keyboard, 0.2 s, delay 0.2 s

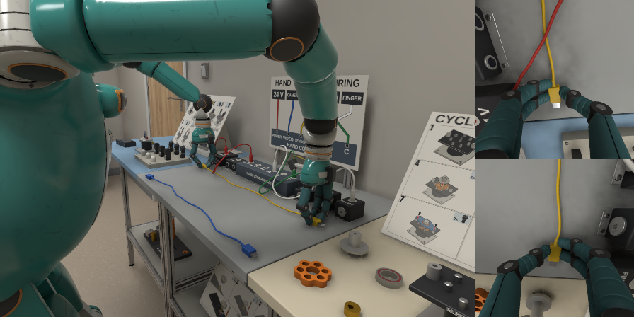R 182 310 650, 0 100 0, 75 0 66, 10, tips 0 -14 145, 12 12 146, -12 13 146. L -130 310 1115, 0 100 -1, -91 0 -42, 10, tips 0 14 145, 12 -12 146, -12 -13 146. Base. Camera 1126, 0 25 97, 100 -1 0

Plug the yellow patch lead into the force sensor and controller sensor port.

R> a19 r8 s13 x10 L> a20 r7 s13 x10
